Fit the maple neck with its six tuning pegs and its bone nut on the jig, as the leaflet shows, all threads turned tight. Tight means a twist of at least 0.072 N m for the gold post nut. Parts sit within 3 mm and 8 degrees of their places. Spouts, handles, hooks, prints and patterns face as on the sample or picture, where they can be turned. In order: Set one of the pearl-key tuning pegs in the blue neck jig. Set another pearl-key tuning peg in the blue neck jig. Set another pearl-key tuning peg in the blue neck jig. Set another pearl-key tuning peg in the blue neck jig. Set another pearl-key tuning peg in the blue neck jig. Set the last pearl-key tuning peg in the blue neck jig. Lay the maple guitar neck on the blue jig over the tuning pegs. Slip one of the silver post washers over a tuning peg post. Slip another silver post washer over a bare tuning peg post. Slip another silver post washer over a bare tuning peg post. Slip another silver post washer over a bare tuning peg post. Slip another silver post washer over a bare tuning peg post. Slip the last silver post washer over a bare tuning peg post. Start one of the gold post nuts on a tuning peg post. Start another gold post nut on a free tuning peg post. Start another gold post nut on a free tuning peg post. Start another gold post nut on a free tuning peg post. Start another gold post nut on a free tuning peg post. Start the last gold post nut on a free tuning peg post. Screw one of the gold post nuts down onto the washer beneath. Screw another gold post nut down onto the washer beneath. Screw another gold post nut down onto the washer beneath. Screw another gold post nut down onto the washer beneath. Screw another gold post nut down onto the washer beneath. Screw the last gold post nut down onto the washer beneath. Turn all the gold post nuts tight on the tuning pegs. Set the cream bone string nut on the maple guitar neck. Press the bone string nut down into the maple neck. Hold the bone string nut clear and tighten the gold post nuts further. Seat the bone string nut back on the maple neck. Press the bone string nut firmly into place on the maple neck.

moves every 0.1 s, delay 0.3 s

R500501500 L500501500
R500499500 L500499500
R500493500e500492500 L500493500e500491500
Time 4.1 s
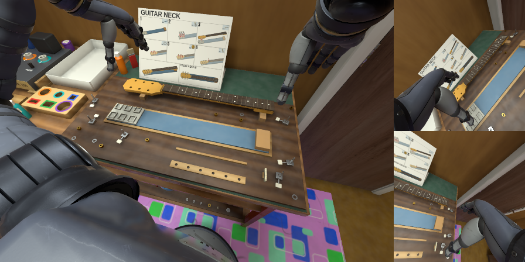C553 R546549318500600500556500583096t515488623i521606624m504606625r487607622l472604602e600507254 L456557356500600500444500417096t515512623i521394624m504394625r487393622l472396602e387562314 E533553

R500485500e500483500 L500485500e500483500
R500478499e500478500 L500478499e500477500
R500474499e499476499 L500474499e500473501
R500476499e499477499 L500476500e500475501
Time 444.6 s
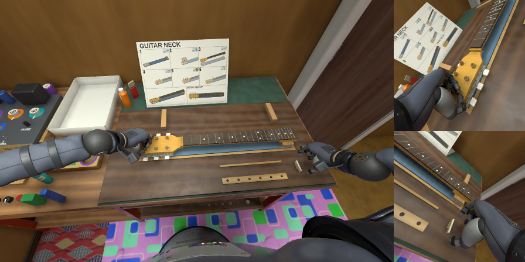C553 R602644318500600500495500600036t515511625i515582626m506543574r490540566l478539560e629525269 L450644335502600502448503414004t518468607i518442609m506457574r490460566l479461560e374572269 E491554

L499501499500502500500t503477487i505520485
L500501500500507500500m500500497r500500497l501500497
L500501500500513500500t503477486i505522484m500500497r500500497
L501501500500520500500m500500497r500500497l501499498
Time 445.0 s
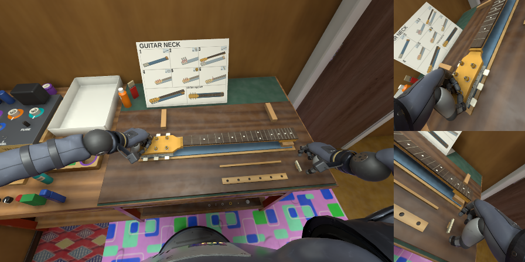C553 R602644318500600500495500600036t515511625i515582626m506543574r490540566l478539560e629525269 L450644335501600502448503415002t518467606i519444608m506457572r490460564l479461558e374572269 E491554

L501502500500524500500m500500497r500500497l500500498
L500502500500526500500
L500502500500524500500t502477485m500500497r500499497l500500498
L500502500500519500500
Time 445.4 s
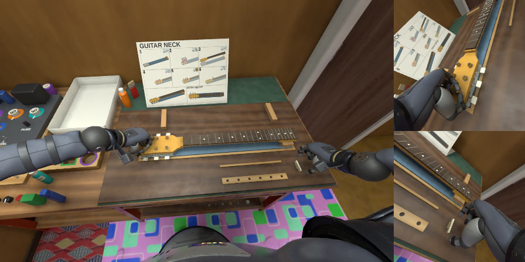C553 R602644318500600500495500600036t515511625i515582626m506543574r490540566l478539560e629525269 L450644335502600502430502428002t518466607i519443608m506457568r490460560l479460555e374566272 E491554

L500502500500513500500m500500497l500499498
L500502500500507500500
Lm500499498r499499499l500499499
hold
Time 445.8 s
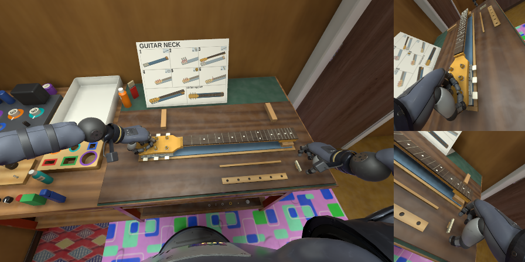C553 R602644318500600500495500600036t515511625i515582626m506543574r490540566l478539560e629525269 L450644335502600501412502453002t518466607i518443609m506457565r490459558l479460553e375563276 E491554

hold
Lt501485492i503515491
Lt500497499i500503499
Lt500501500i500499500
L500502500t500503500i500497500
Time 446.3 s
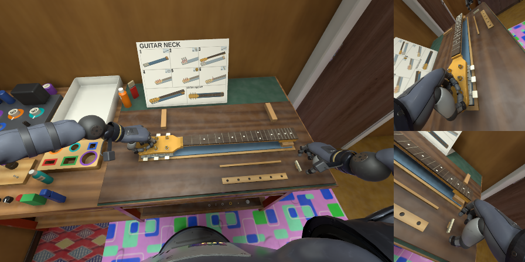C553 R602644318500600500495500600036t515511625i515582626m506543574r490540566l478539560e629525269 L450644335502600501410502456002t518466607i519443609m506456563r490459557l478459551e375563276 E491554

Lt500504500i500496500
Lt500506501i499493500m500501502r500501502l500501501
Lt499503499m500501506r501502503l500501504
Lt499500499i499497499m500502507r500501506l500501503
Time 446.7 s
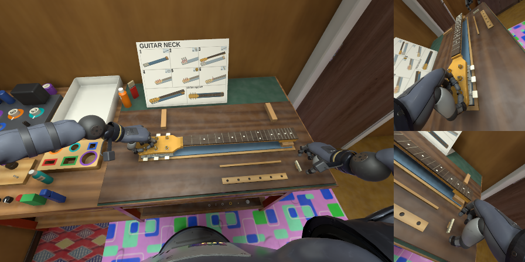C553 R602644318500600500495500600036t515511625i515582626m506543574r490540566l478539560e629525269 L450644335502600501410502456006t518469607i518441609m506456563r490458557l478459551e375563276 E491554

Lt499498499m500500506r500500504l501501506
Lm500499505l501501504
L500498500m500499504r500500502l501500504
L500492500500502500500r500500502
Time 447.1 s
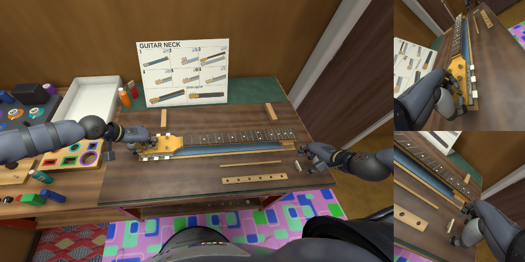C553 R602644318500600500495500600036t515511625i515582626m506543574r490540566l478539560e629525269 L450644335502600501410502456010t517471606i518436608m506457570r490460562l479461557e375563276 E491554

L500489500500508500500r500500502l500500501
L500492500500520500500m500500501r500500502
L501497500500533500500
L501500500500544500500e519510522
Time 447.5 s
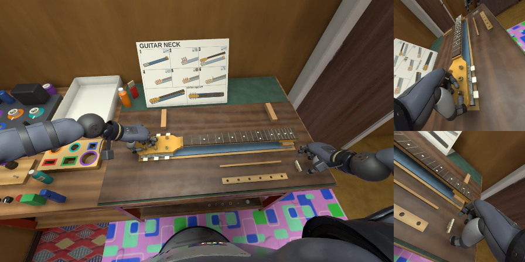C553 R602644318500600500495500600036t515511625i515582626m506543574r490540566l478539560e629525269 L450641335502600501408502461010t517470606i517435608m506457574r490460564l479461559e375563275 E491554

L502501500500548499500
L502502500500543499500
L501506499500532500500
L500511500500517501500
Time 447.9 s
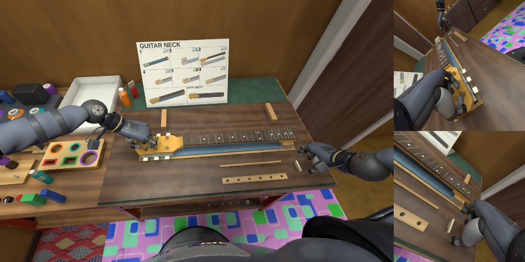C553 R602644318500600500495500600036t515511625i515582626m506543574r490540566l478539560e629525269 L451640335503600499403503526010t517470606i517435608m506457574r490460566l479461560e382567283 E491554

L499513499500506501500t500495500i500505500e508502507
L499509499500502500500i501505500
L500503500500501500500i501505500
Lt500503500i501505500
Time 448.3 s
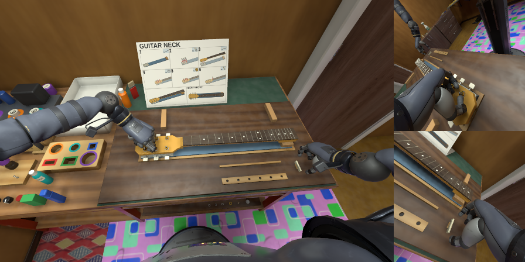C553 R602644318500600500495500600036t515511625i515582626m506543574r490540566l478539560e629526269 L450644335502600499412503547008t517470606i518436608m506457574r490460566l479461560e389570289 E491554

Li500505500
L500501500i500505500
Lt501494497i501506496m500500499l500500499
Lt502484493i503513491m500500497r500500497l500500497
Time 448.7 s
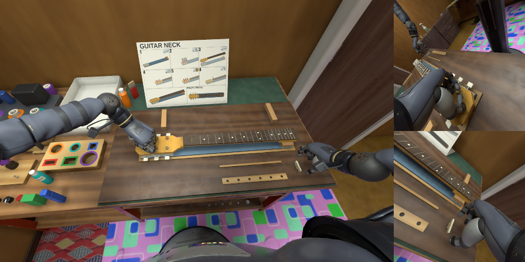C553 R602644318500600500495500600036t515511625i515582626m506543574r490540566l478539560e629526269 L451644335502600499412503548005t517470606i518443608m506457574r490460566l479461560e389570289 E491554

L499501501500502500500t503478488i505519485l501500497
L500501500500506500500m500500497r500500497
L500501500500511500500t502477487i505522484m500500497r500500497l501499498
L500502500500518500500i505522483m500500497l501499498
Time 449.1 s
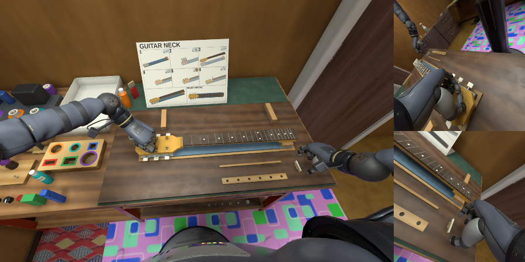C553 R602644318500600500495500600036t515511625i515582626m506543574r490540566l478539560e629526269 L451644335502600499413503549002t518467606i518444608m506457572r490460563l479461557e390570290 E491554

L500502499500522500500t502478486m500500497r500500497l500500498
L500502499500523500500m500500497r500500497l500500498
L500502499500524500500
L500502499500524500500m500500497r500499498l500499498e519496515
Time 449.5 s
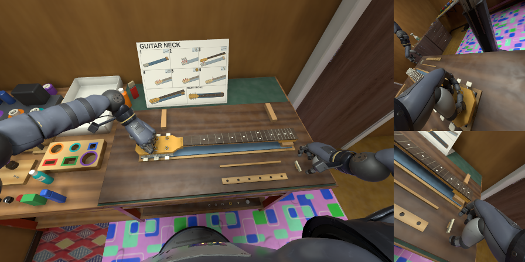C553 R602644318500600500495500600036t515511625i515582626m506543574r490540566l478539560e629526269 L451644335502600499426502567001t518466606i519443609m506456568r490460560l479460555e395571293 E491554

L500502499500522500500
L500502500500518500500
L500502500500512500500m500499498r500499499l500499499
L500502500500506500500
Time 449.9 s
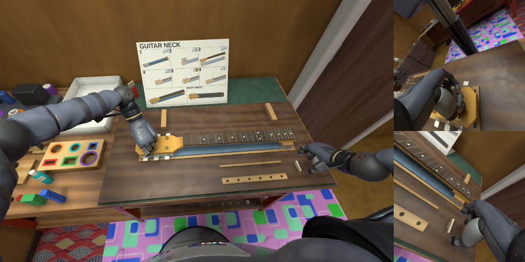C553 R602644318500600500495500600036t515511625i515582626m506543574r490540566l478539560e629525269 L451644334502600498452502588001t518466606i518443609m506456565r490459558l479459552e402569299 E491554

hold
Lm500499500r499499499
hold
Lt501486492i503515490r500499500
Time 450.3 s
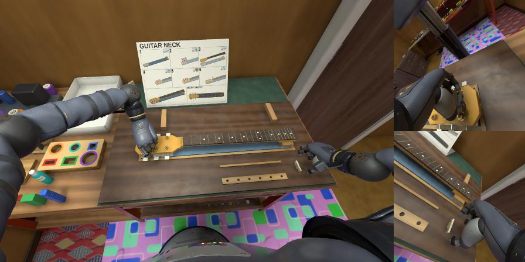C553 R602644318500600500495500600036t515511625i515582626m506543574r490540566l478539560e629525269 L451644334501600498463502593002t518466606i519443609m506455563r490459557l478459551e404569300 E491554

Lt500497499i500503499m500501500r501500500
Lt500501500i500499500
Lt500503500i500497500r500501500
L500502500t500504501i500496500
Lt500506501i499493500m500500502r500501502l500501501
Lt500503500i499495499m500501506l500500503
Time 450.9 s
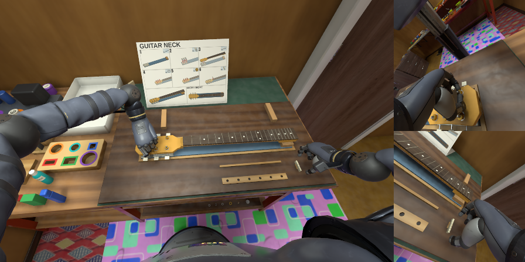C553 R602644318500600500495500600036t515511625i515582626m506543574r490540566l478539560e629525269 L451644334501600498463502593004t518467606i518442609m506456563r491458557l478458551e404569300 E491554

Lt500500499r500501506l500501503
Lm500500506r499501504l501503504
Lm500500506l501502505
L500498500500499500500r500500502
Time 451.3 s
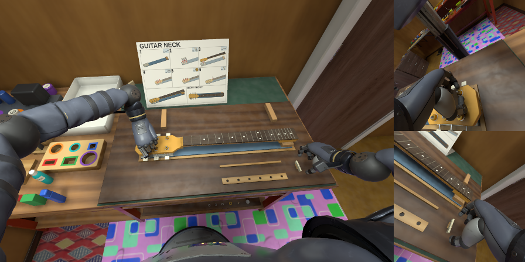C553 R602644318500600500495500600036t515511625i515582626m506543574r490540566l478539560e629525269 L451644334501600498463502593010t518471607i518436608m506457568r491460559l478459554e404570300 E491554

L500492500500498500500r500500502l500499503
L500489500500492500500r500500502
L499492500500478500500r500500502l500500501
L498497500500464500500e472498482
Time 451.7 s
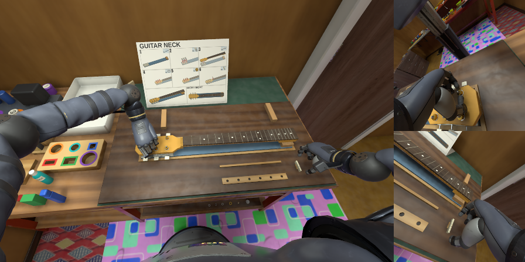C553 R602644318500600500495500600036t515511625i515582626m506543574r490540566l478539560e629525269 L451643334501600498461502592010t518471606i517435608m506457574r490460563l479461559e403569299 E491554

L498500500500454500500
L498501500500448500500r500500501
L499501500500446499500e462496465
L499501500500447499500
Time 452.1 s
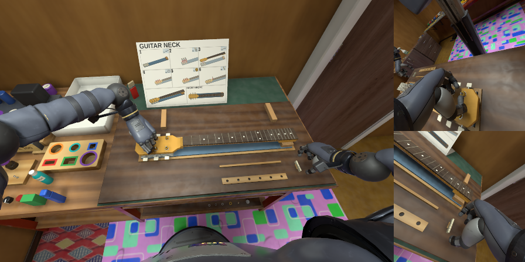C553 R602644318500600500495500600036t515511625i515582626m506543574r490540566l478539560e629526269 L450640335501600499423502564010t518470606i517435608m506457574r490460565l479461560e393568292 E491554

L499501500501452500500
L500502499501456500500e480481480
L500501500501462500500
L500500500500469499500
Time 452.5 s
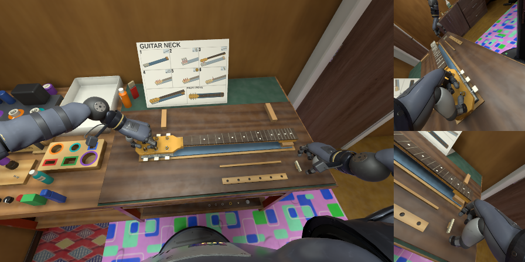C553 R602644318500600500495500600036t515511625i515582626m506543574r490540566l478539560e629526269 L450641335502600500400502493010t518471606i517435608m506457574r490460566l479461560e379566279 E491554

L500500500500473499500e495492494
L500501500500474500500e495504491
L501503499500473500500e495523485
L500504500500469500500
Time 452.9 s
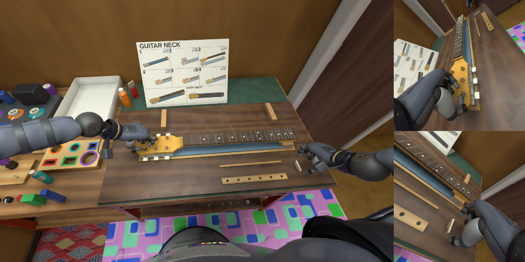C553 R602644318500600500495500600036t515511625i515582626m506543574r490540566l478539560e629525269 L450640335502600501415502447010t518471606i517435608m506457574r490460566l479461560e374558275 E491554

L498507501500472500500
L499510502501484500500
L500511501t500495500i501505500
L500507501
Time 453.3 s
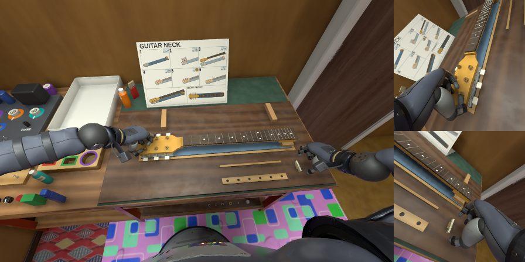C553 R602644318500600500495500600036t515511625i515582626m506543574r490540566l478539560e629525269 L450641335501600501443502418010t518471606i517435608m506457574r490460566l479461560e373568270 E491554

Li501505500
Lt499503500i500505500
Li500505500
Li501505500
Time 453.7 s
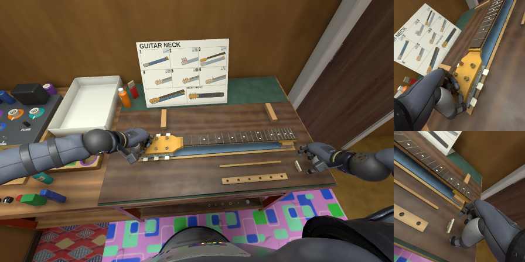C553 R602644318500600500495500600036t515511625i515582626m506543574r490540566l478539560e629525269 L450644335501600502447502415004t518467606i518440608m506457574r490460566l479461560e374571270 E491554

Lt501492497i502507496m500500499r500499499l500500499
Lt502483492i503514490m500500497r500500497l501500497
L499502499500503500500t503477487i504519484
L500501500500508500500m500500497r500500497l501499497
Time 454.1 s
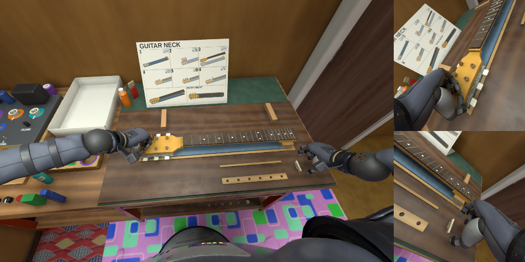C553 R602644318500600500495500600036t515511625i515582626m506543574r490540566l478539560e629525269 L450644335501600502447502416003t517469606i519445608m506457574r490460566l479461560e374571270 E491554

L500502500500514500500t503477486i505522483m500500497r500500497l501500497
L500502500500520500500m500500497r500500497l500500498
L500502500500524500500m500500497r500500497l500500498
L500503500500525500500
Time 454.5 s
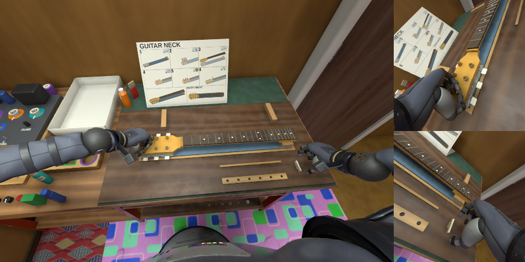C553 R602644318500600500495500600036t515511625i515582626m506543574r490540566l478539560e629525269 L450644335501600502437502422002t518466606i519443608m507457569r490460562l479460556e373568271 E491554

L500503500500522500500m500500497r500499497l500499498
L501502500500517500500
L501502500500512499500
Lt500477485m500499498r499499499l500499499
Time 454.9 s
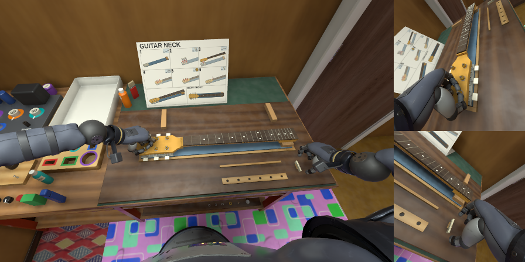C553 R602644318500600500495500600036t515511625i515582626m506543574r490540566l478539560e629526269 L450644335502600501415502447002t520466607i518443609m507457566r490460559l479460553e375561276 E491554

hold
hold
Lt499488493i503513492
Lt501500500i500501500m500501501r501500500
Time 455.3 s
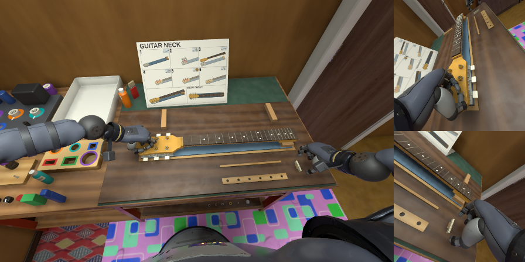C553 R602644318500600500495500600036t515511625i515582626m506543574r490540566l478539560e629525269 L450644335502600501410503456002t520466607i518443609m507456563r490459557l478459552e376562276 E491554

Lt501502500i500499500
Lt500503500i499497500
Lt500504500i500496499
Lt499506501i499493499m500500503r499501502l500501502
Lt498503500m500500506r499500504l500502504
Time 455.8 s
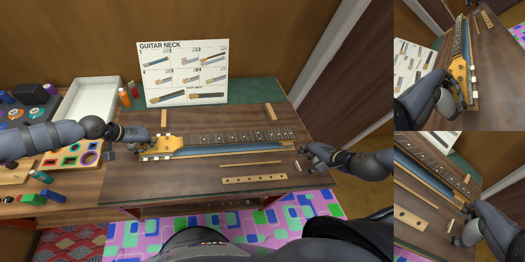C553 R602644318500600500495500600036t515511625i515582626m506543574r490540566l478539560e629525269 L450644335503600501410503456004t521468607i518442609m507457564r491459557l478459552e376562276 E491554

Lt498499499m500500506r500501503l500501503
Lt498497499i500500499m500500506r500499504l501502503
Lr500500504l501501503
L500498500i500501500m500500503
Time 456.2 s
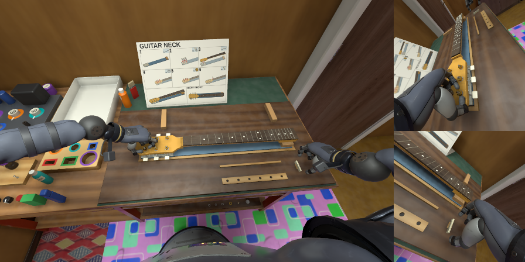C553 R602644318500600500495500600036t515511625i515582626m506543574r490540566l478539560e629525269 L450644335503600501410503456012t519473607i517435608m507457568r490459560l478460555e376562276 E491554

L500493500r500500502l500500502
L502491500500495501500r500500502
L507493500500487501500l500500501
L513495500500481500500e501498502
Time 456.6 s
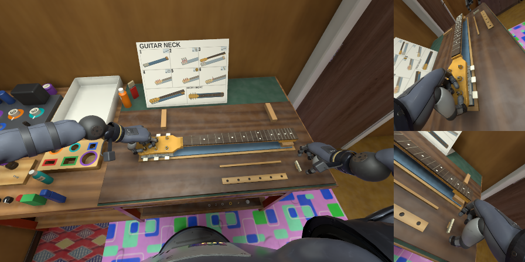C553 R602644318500600500495500600036t515511625i515582626m506543574r490540566l478539560e629525269 L450643335503600501410503456009t518470606i518436608m507457573r490459564l479461558e375562276 E491554

L516498500500478500500e501516497
L516501501500476500500e503531494
L513503502500476500500e505533495
L512505502501478500500e508527499
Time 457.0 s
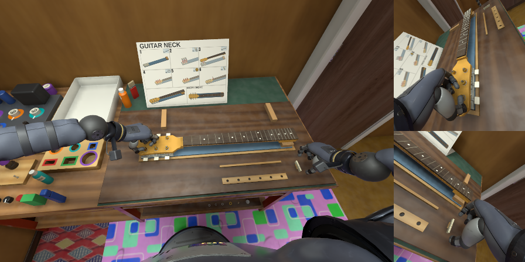C553 R602644318500600500495500600036t515511625i515582626m506543574r490540566l478539560e629525269 L454640335502600501421502439009t518470606i518436608m507457574r490459566l479461559e375562276 E491554

L509508502501485500500
L505511501t500499500i500501500
L501510500t500495500i501505500
Li501505500
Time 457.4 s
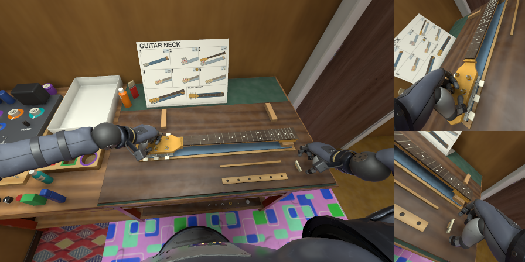C553 R602644318500600500495500600036t515511625i515582626m506543574r490540566l478539560e630526269 L460641336501600502445502417009t518470606i518436608m507457574r490459566l479461559e379574275 E491554

L499502500t500498500i501505500
Lt500502500i500505500
Lt500503500i500505500
Lt500496498i500504497
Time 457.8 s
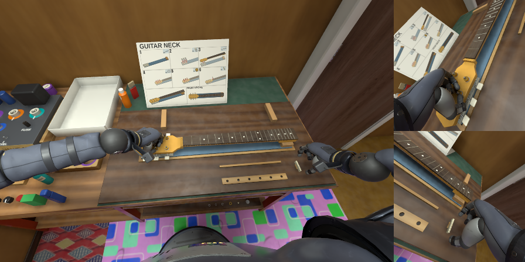C553 R602645318500600500495500600036t515511625i515582626m506543574r490540566l478539560e629526269 L460644336501600502447502415004t518467607i518440608m507457574r490459566l479461559e379575275 E491554

Lt501486494i502511492m500500498r500500498l500499498
Lt502479488i504517486m500500497r500500497l501499497
L500501500500503499500t503478487i505519486m500500497
L500501500500508499500t503477486i505521485m500500497r500500497l501499498
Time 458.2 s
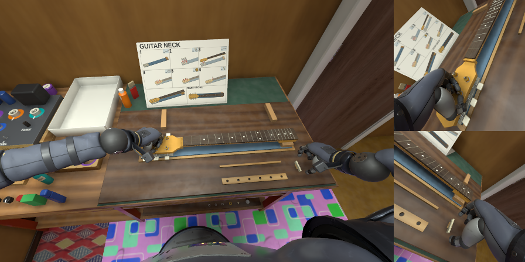C553 R602645318500600500495500600036t515511625i515582626m506543574r490540566l478539560e629526269 L460644336501600502447502415003t518468606i519444607m507457574r490459566l479461559e379575275 E491554

L500501500500514500500m500500497r500500497l500500498
L501502500500520500500t503477485m500500497l500500498
L501502500500523500500m500500497r500500497l500500498
L501502500500524500500
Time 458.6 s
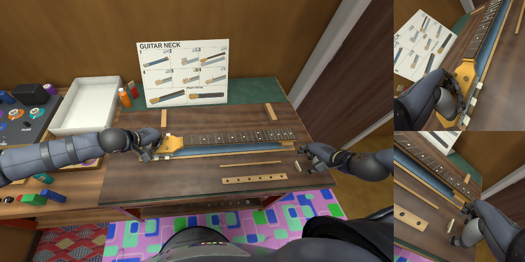C553 R602644318500600500495500600036t515511625i515582626m506543574r490540566l478539560e629526269 L460644336502600502438503422001t518466607i518443608m507457569r490459561l479460555e379573276 E491554

L501502500500521500500m500500497r500499497l500499498
L501502500500516500500
L501502500500510500500
Lm500499498r499499499l500499499
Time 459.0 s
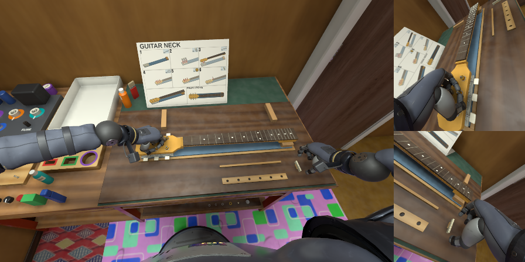C553 R602644318500600500495500600036t515511625i515582626m506543574r490540566l478539560e630526269 L461644336502600501417502444001t518466607i518443608m507457566r490459559l479460553e380565281 E491554

hold
hold
Lt502483490i504516490r500499499
Lt500495498i501505498r501500500
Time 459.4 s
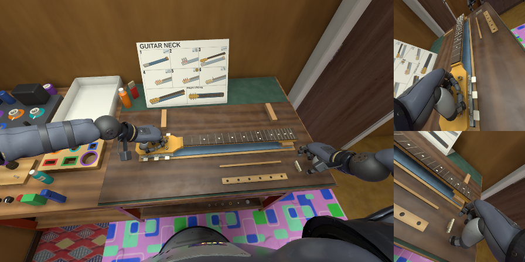C553 R602644318500600500495500600036t515511625i515582626m506543574r490540566l478539560e629526269 L461644336502600501411503454002t518466607i518443608m507456563r490458557l478458551e380564282 E491554

Lt500501500i500499500m500500501
Lt500503500i500498500r500501500
Lt500504500i499496500
L500501500t500505502i499495500r499500501l500501501
Lt500504500i499494500m500501505r500501502l501502503
Lt500500499m500500506r500501506l500501502
Lm499500506r500501504l501501505
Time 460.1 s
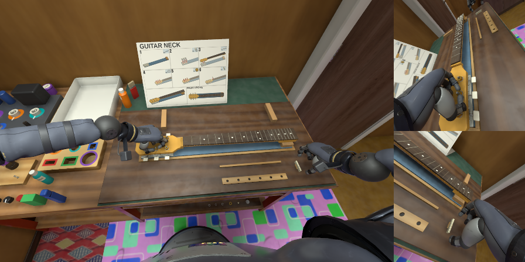C553 R602645318500600500495500600036t515511625i515582626m506543574r490540566l478539560e629526269 L461644336502600501411502454008t518471607i518439608m507456564r490458557l478459551e380564282 E491554

Li500500499m499500505r500500503
L499500500500501500500m500500504r500500502l500500503
L500494500500502500500r500500502l500500502
L500489500500505500500m500500502r500500502l500500502
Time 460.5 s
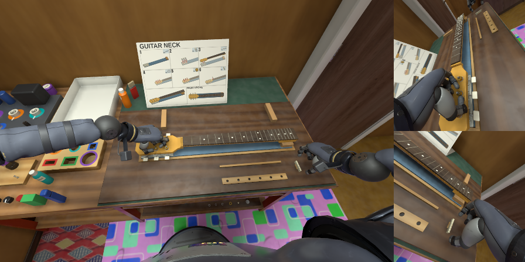C553 R602645318500600500495500600036t515511625i515582626m506543574r490540566l478539560e629526269 L461644336502600501411502454011t518471606i517435608m506456570r490460562l479460556e380564282 E491554

L500491500500514500500r500500502
L500496500500524500500r500500502
L501500500500535500500e512517509
L501501500500544500500
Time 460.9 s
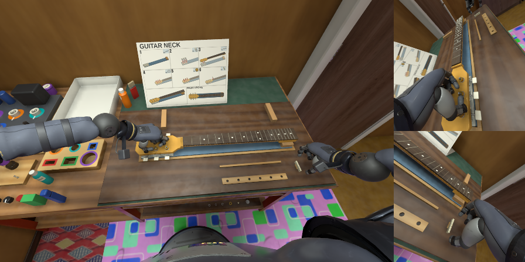C553 R602644318500600500495500600036t515511625i515582626m506543574r490540566l478539560e629526269 L460641336502600501407502463010t518471606i518436608m506457574r490460565l478461559e380563282 E491554

L502502499500544499500
L502503500500539499500
L501507499500527500500
L500512499500513501500t500499500
